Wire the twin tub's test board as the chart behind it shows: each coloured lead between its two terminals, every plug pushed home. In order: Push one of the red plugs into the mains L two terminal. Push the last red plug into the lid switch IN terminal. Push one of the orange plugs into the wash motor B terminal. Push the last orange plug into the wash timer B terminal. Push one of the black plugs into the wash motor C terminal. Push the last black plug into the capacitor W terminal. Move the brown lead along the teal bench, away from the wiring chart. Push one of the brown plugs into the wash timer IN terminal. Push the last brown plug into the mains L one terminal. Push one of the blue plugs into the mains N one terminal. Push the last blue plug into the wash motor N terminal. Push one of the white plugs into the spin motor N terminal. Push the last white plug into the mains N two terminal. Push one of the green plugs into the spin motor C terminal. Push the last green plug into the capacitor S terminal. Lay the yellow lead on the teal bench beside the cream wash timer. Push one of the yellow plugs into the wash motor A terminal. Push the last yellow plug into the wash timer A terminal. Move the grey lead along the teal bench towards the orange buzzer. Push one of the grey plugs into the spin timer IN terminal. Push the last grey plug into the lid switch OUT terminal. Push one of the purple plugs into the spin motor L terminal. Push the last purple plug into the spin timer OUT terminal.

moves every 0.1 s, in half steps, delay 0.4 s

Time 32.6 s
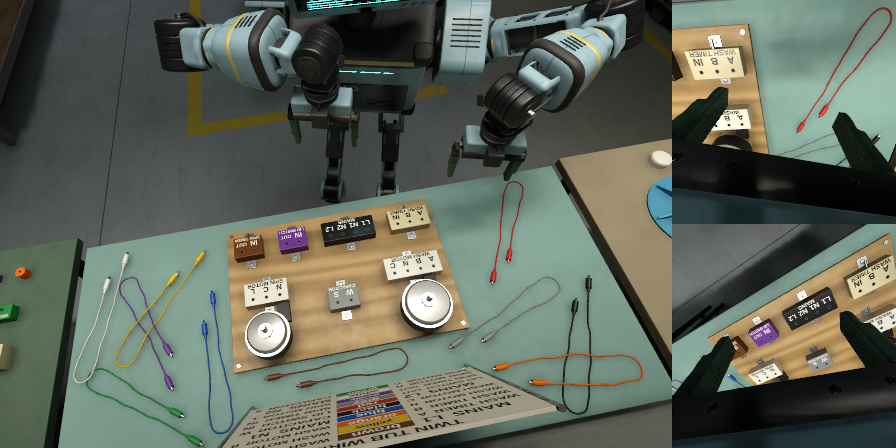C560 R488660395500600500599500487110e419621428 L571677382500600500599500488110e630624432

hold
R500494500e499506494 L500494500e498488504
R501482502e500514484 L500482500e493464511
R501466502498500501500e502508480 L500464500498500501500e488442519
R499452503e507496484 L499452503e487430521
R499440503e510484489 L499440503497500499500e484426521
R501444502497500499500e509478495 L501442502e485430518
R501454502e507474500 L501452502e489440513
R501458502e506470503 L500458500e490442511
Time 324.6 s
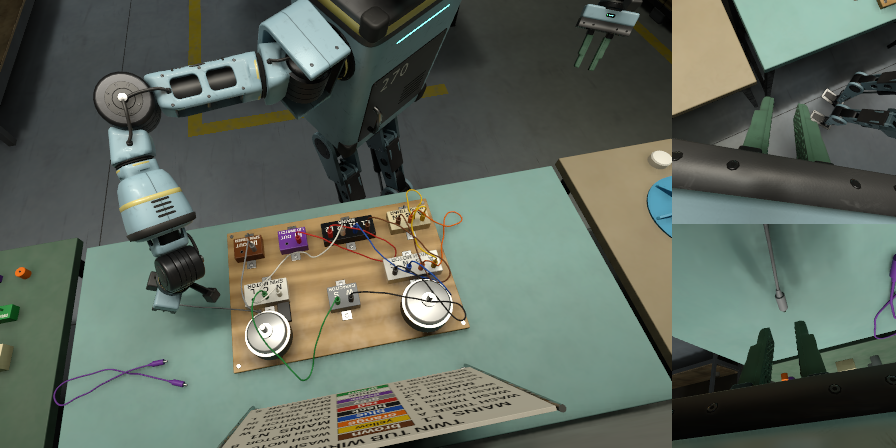C560 R388712329447584503496501400023e402622389 L648671456476582449409500542023e636634557

R473552502501502522500
R482548501500500516500
R491540501500500507500
R498530501
R500520500e504514491
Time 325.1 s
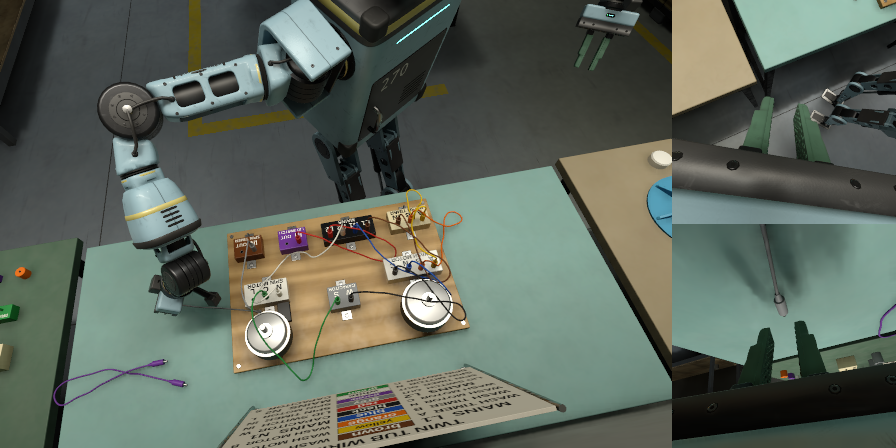C560 R384719330439579503495500400023e404624383 L648671456476582449409500542023e636634557

R500512500
R500512500500500500477
hold
R502512499501500497500
hold
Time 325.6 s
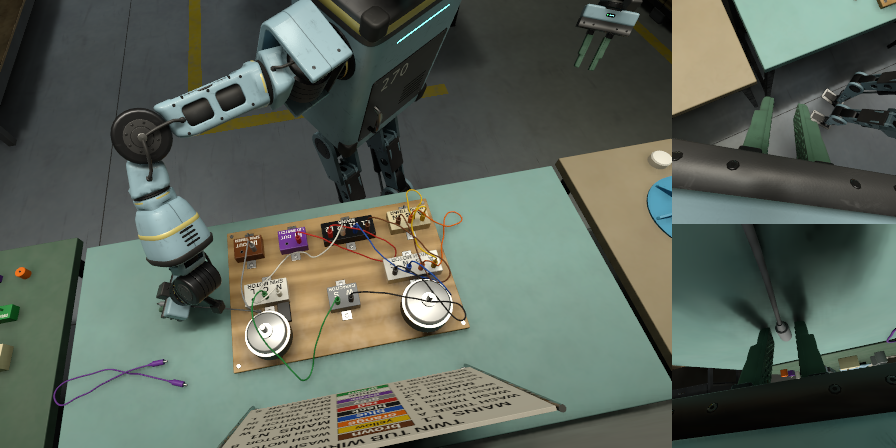C560 R382727330433574503495500400023e407628376 L648671456476582448409500542023e636634557

hold
hold
R504486500
R508456502501498495500
R509420508511498487500
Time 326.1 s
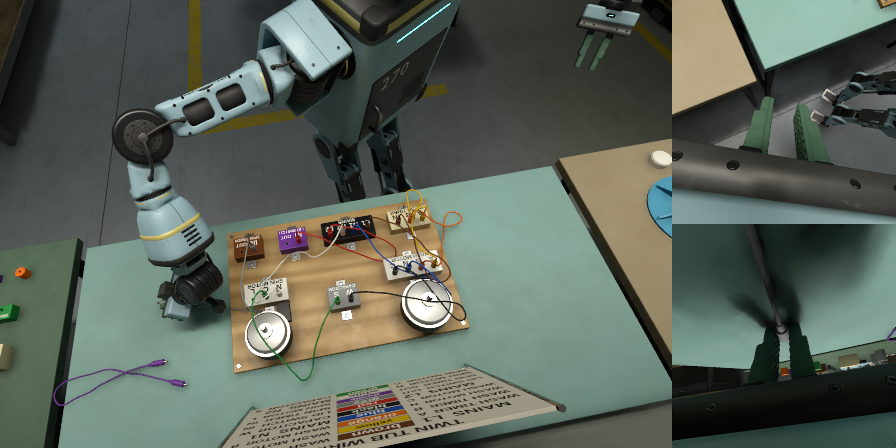C560 R382727330432573504494500400012e407628376 L648671456476582448409500542023e636634557

R517396513522494474500e472464567
R522384515529490462500e476466570
R530388515531488454500e484474556
R547400526534486448500e488482544
R569416539534484443500e490490534
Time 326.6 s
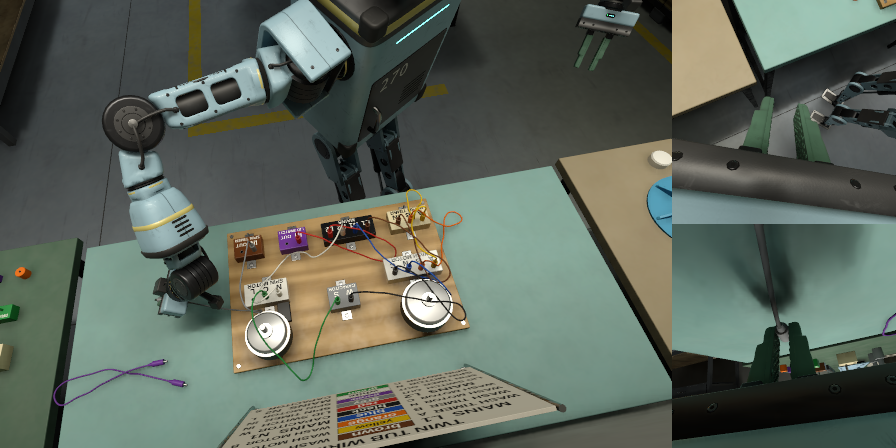C560 R384719330436577505496503400011e404624382 L648671456476582449409500542023e636634557

R586446549530482441500e491500528
R597474555527480436500e491512524
R600492557525480435500e491520524
R602498556519482433500e491526524
R607500560515484434500e489532529
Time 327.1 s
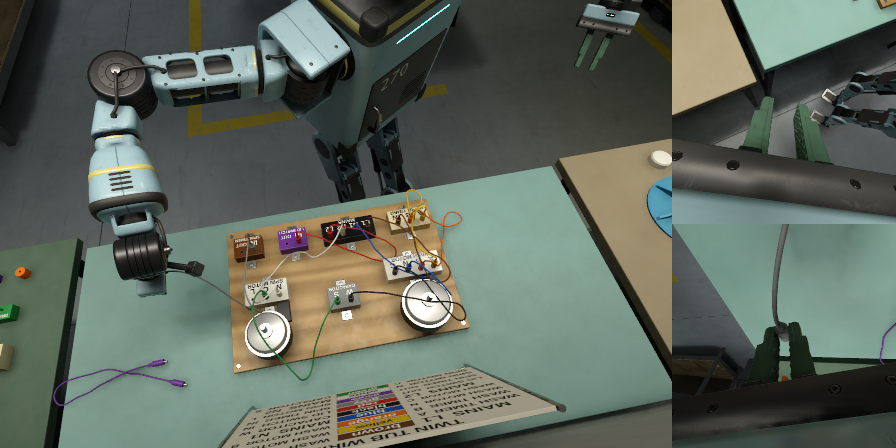C560 R395691337471593524514529405011e400617397 L648671456476582448409500542023e636634557

R608502562512484433500e489538532
R608512562507486433500e491542533
R607526560505490437500e493546532
R589538550503492450500e495546524
R568544537499494463500
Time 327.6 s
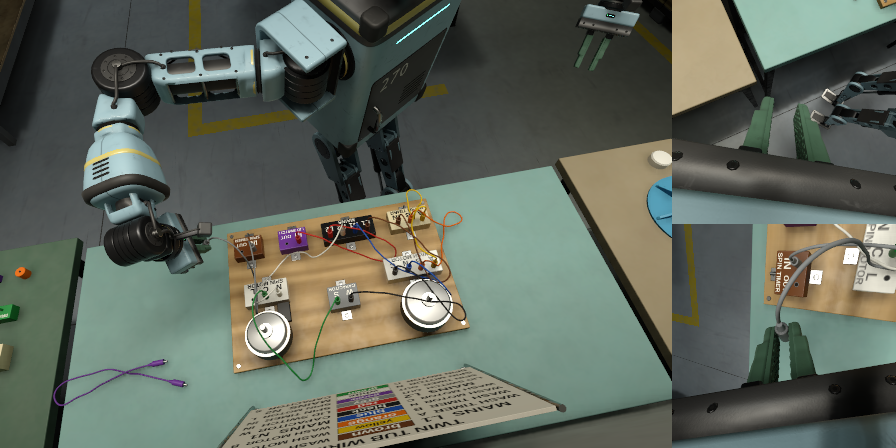C560 R418688350515591540545530416011e397623404 L648671456476582449409500542023e636634557

R548544527499498478500
R531534517499500491500
R516518507
R505506501
hold
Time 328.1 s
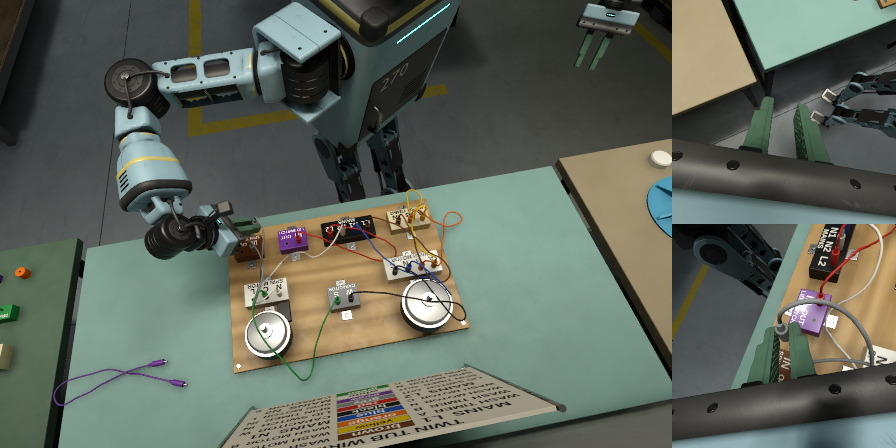C560 R445696366554569548564503423011e395634410 L648671456476582448409500542023e636634557

hold
R520506491501500497500
R538516482
R539532480502500499500
R530544485501500497500e508522463
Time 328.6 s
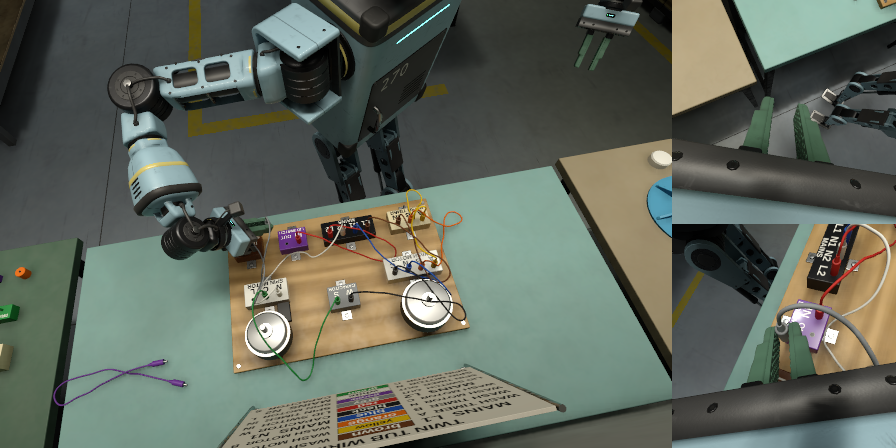C560 R450701368557567547564500423011e395636410 L648671456476582449409500542023e636634557

R516544491e506520475
R505538497e504514486
R500528500
R500522500
R498520501
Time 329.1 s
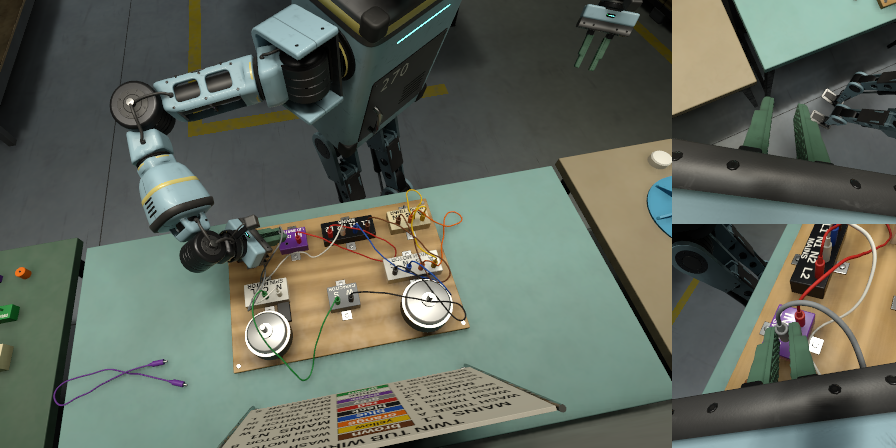C560 R458708365559565548564499423011e397639402 L648671456476582449409500542023e636634557

R500518500
R498514501
R498510501
hold
hold
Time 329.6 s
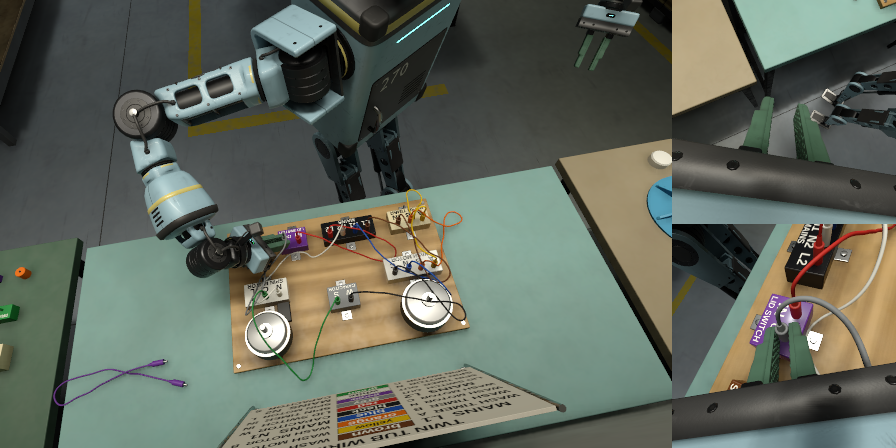C560 R458715364559565548564499423011e398641399 L648671456476582449409500542023e636634557

R498512501
R498518501
R498522501
R498518501
R498518501
hold
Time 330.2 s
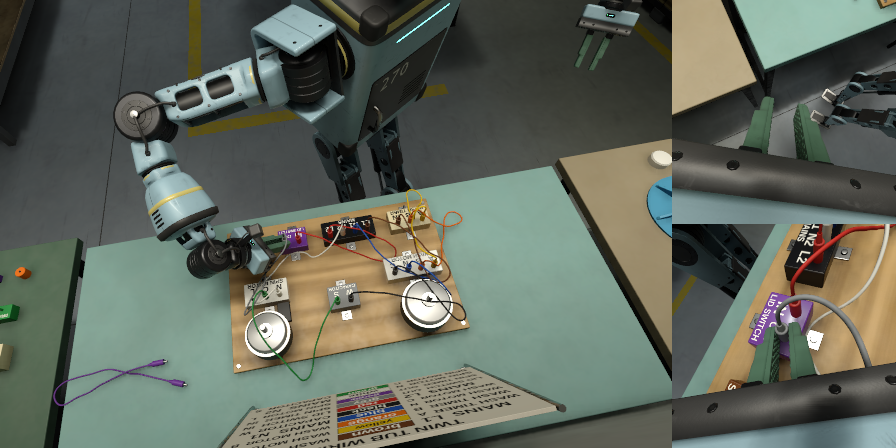C560 R458716364559564548564499423011e398642398 L648671456476582449409500542023e636634557

hold
R498510501
R498502501498502504510
R498502501499500503507
R498500501499500503500
hold
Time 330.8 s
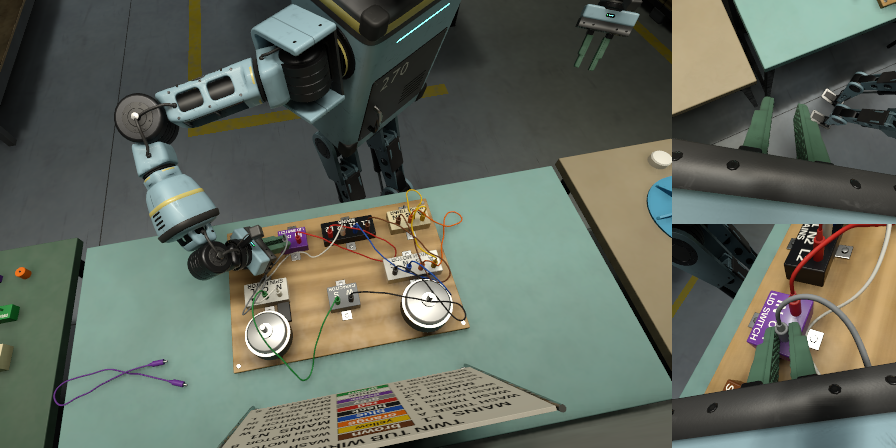C560 R458717364560564549564499423011e398642397 L648671456476582449409500542023e636634557

R497496499
R487482489
R473460477
R460436468e497492511
R457416470500500500504e496488516
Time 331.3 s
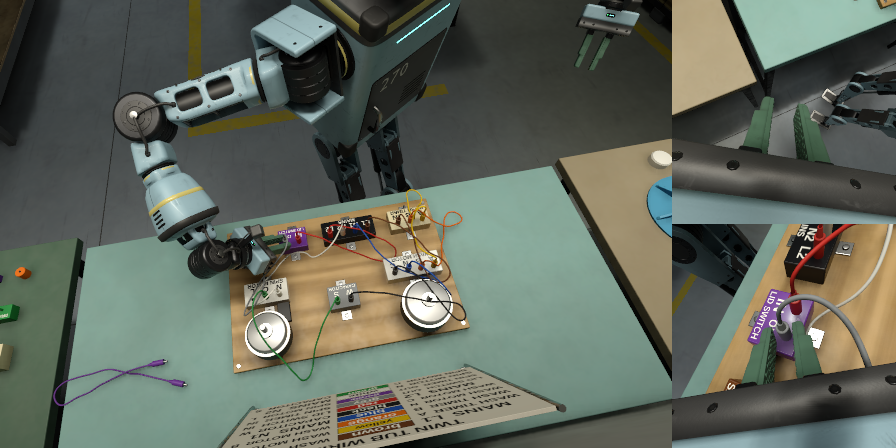C560 R458717364558565548564500423018e398641398 L648671456476582448409500542023e636634557

R478402494e492480530
R507400524e490476543
R525420548
R531446558
R528470553
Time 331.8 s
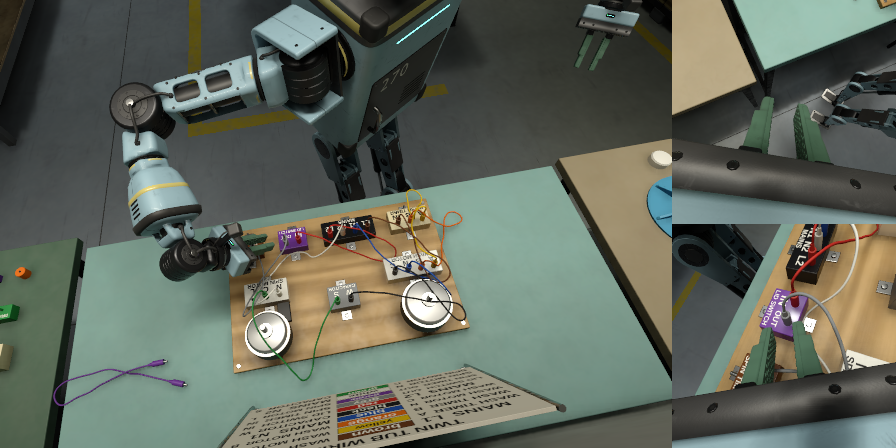C560 R449701358559566547563499423023e397639401 L648671456476582449409500542023e636634557

R523484540
R512494521
R504498507
hold
hold
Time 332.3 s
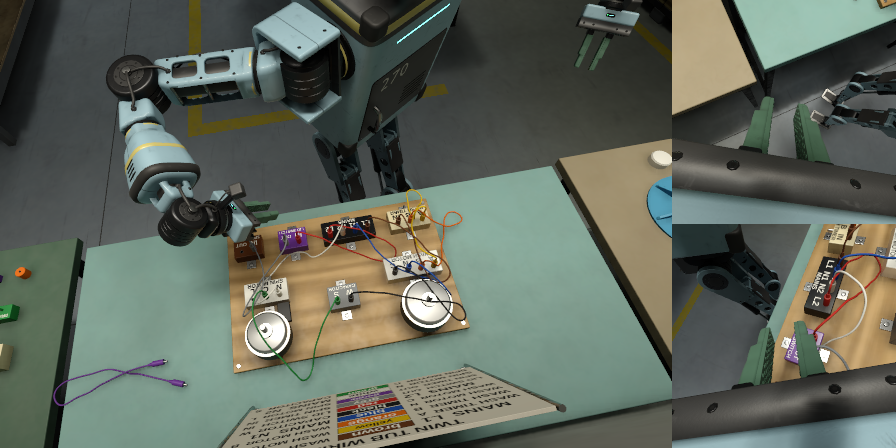C560 R455685370558566547564499423022e395633413 L648671456476582448409500542023e636634557

B500498498
B499494493
B499487485
B498481478
B497475471
B497470465
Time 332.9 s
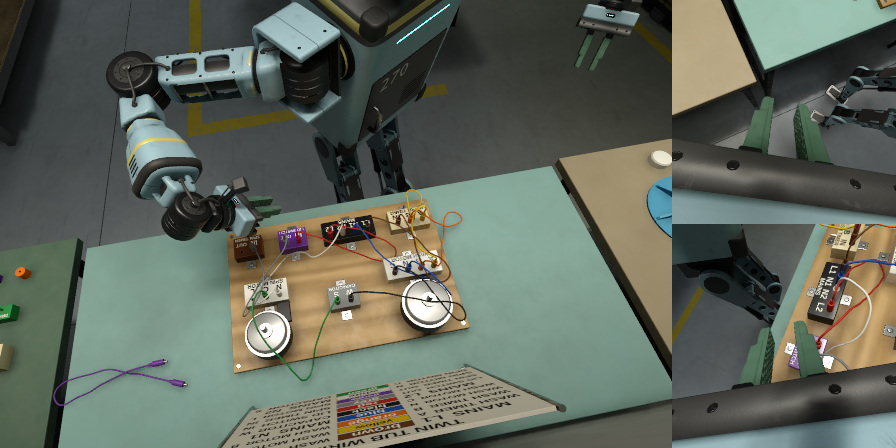C560 R456684372559566548563499423022e395633415 L648671456476582448409500542023e636634557

B497467462
B496466460
B496466459
B496467460
B496469463
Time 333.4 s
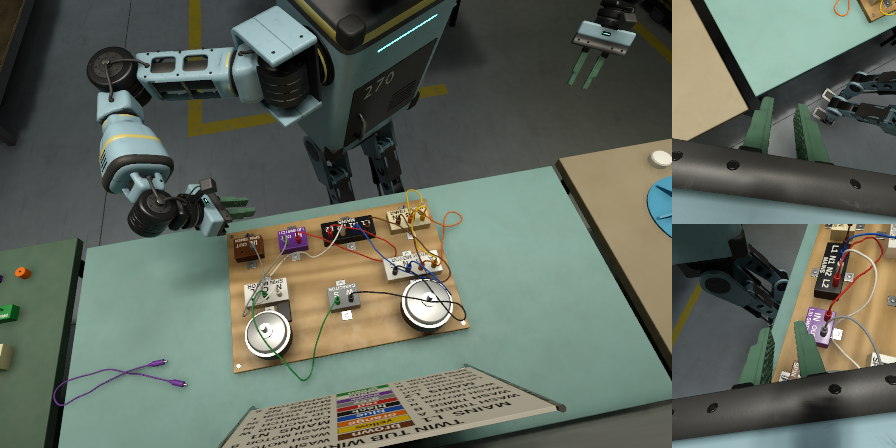C560 R439685371562566542556499417022e382633420 L637671438472582451414500550023e635634540

B497473468
B498477473
B498483481
B499490488
hold
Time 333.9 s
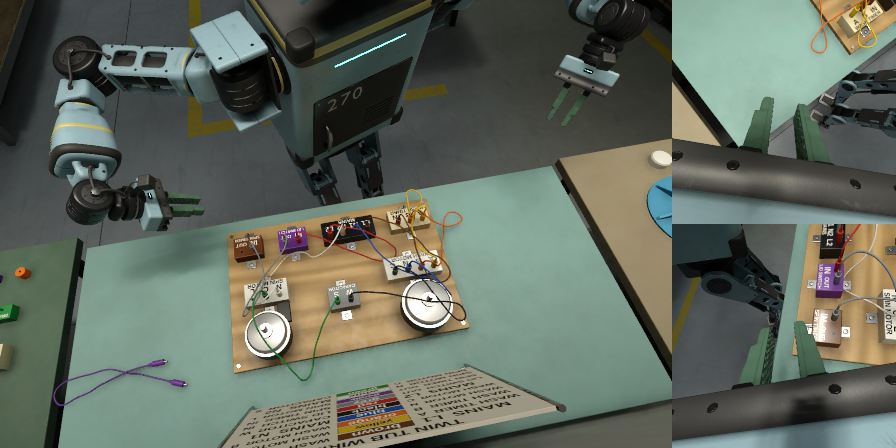C560 R411685374568566533544499410022e362633430 L617671411465582456422500563023e630634512

hold
hold
hold
hold
hold
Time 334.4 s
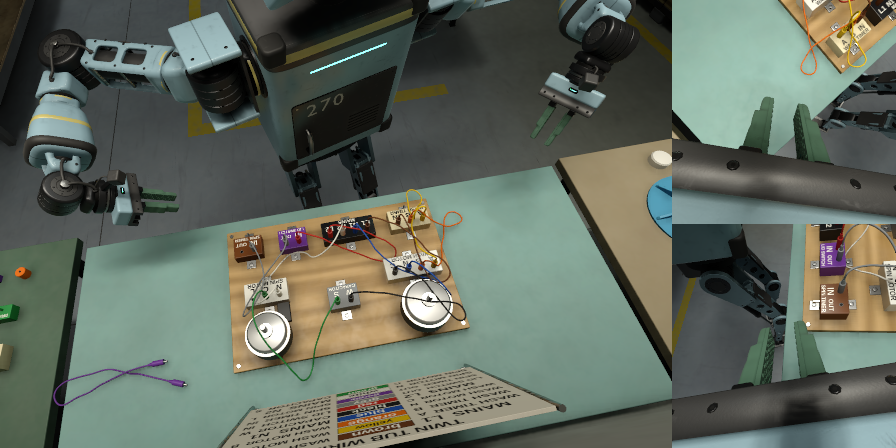C560 R399685376570565528538499407022e354633436 L607671400462583458426500567023e626634500

hold
R501500495
R497502471
R496502445504504502500
R495504424518520511500
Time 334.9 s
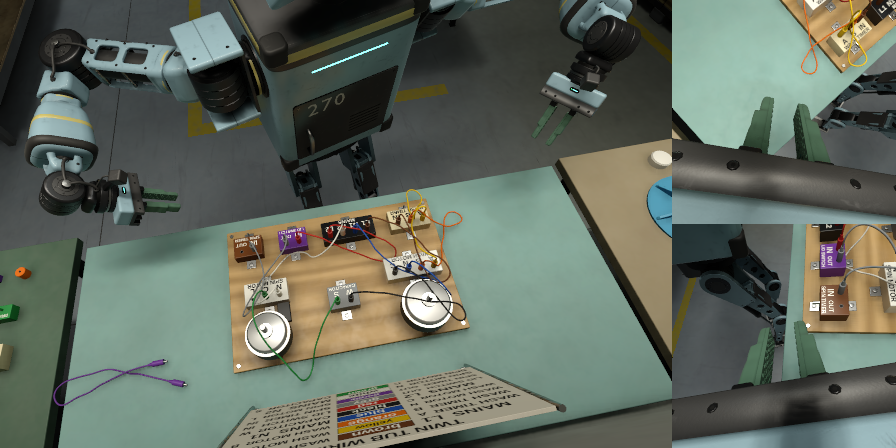C560 R400685376570566528538499407022e354633436 L607671400462582458426500567023e626634500

R494504418533540518500
R494504422540550521500
R494504430541554522500e498486445
R496504433543554521500e500488449
R496504438543556521500e502488452
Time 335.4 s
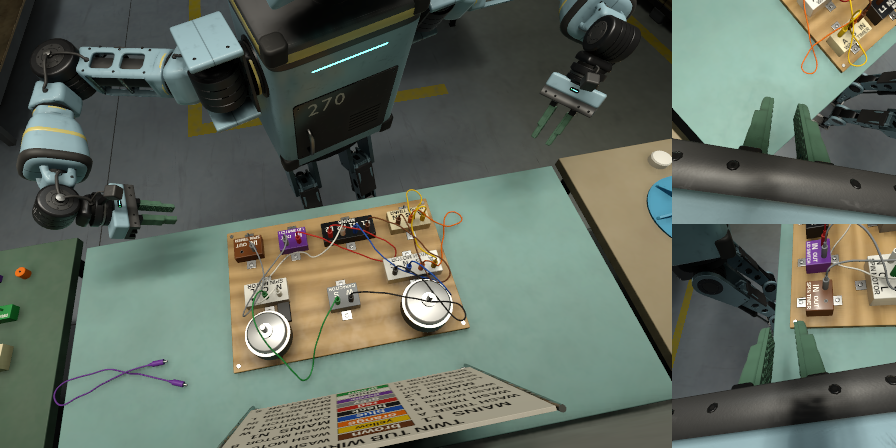C560 R399685366570566528532506405022e352632426 L607671400462582458426500567023e626634500

R497504439542556520500
R496502442541556518500
R496502445541558518500
R495502447540558516500
R497502446540558514500
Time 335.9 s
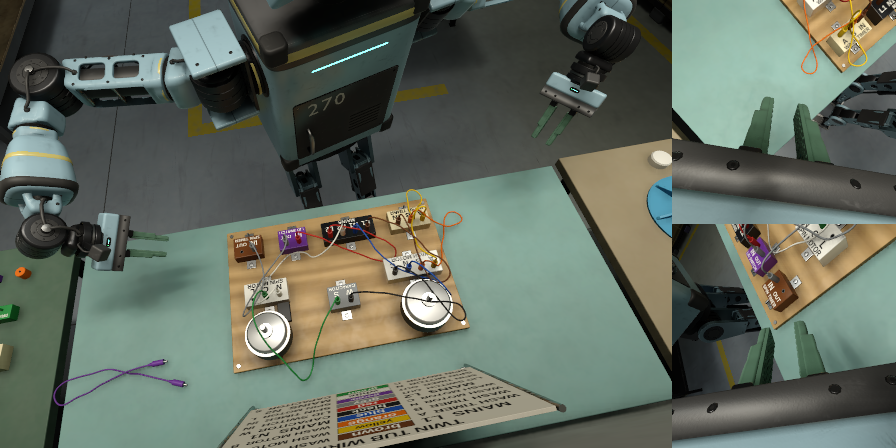C560 R398686347568571520481544412022e352628410 L607671400462582458426500567023e626634500

R497502446540558514500
R497504446540560514500
R496504449539560512500e506508471
R496502449538560510500
R496502449538560510500
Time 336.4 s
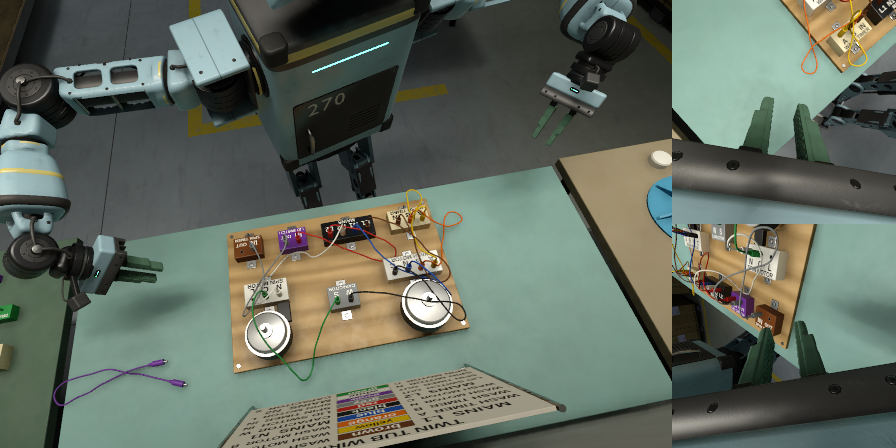C560 R396687332565575512436563456022e353625399 L607671400462582458426500567023e626634500

R496504449537560508500
R497502446535562508500
R497504446536562507500
R497508446535562505500
R497514446534564503500
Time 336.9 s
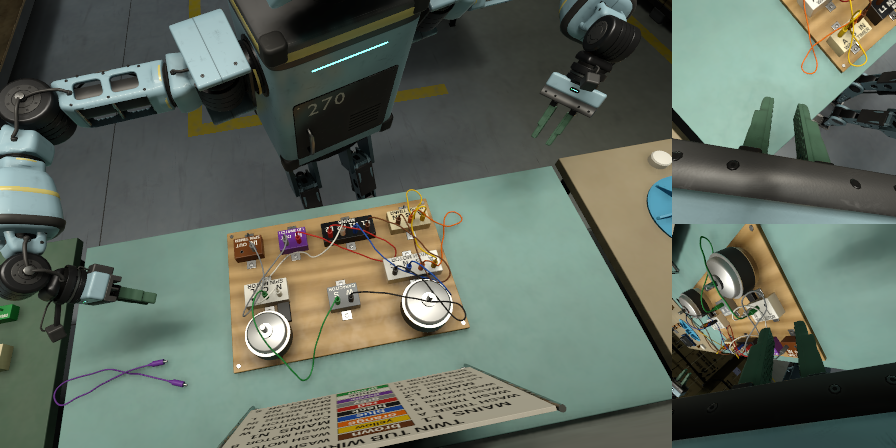C560 R395688318562579505422560521022e355626390 L607671400462582458426500567023e626634500

R495518447534564503500
R496528449535564500500
R497536451533564501500
R497546455532564500500
R496554458531562498500
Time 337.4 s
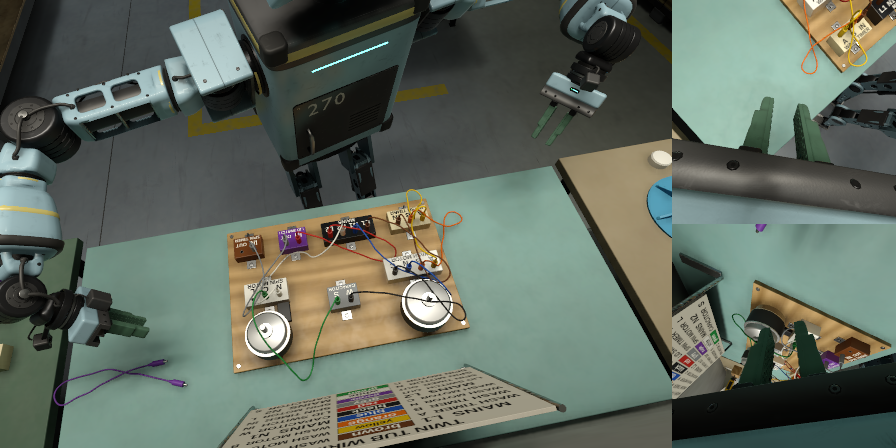C560 R394689304558582496449540576022e359629381 L607671400462582458426500567023e626634500

R497558467527556498500
R498556473522548499500
R497548479513530499500
R499542482506514499500
R500524488
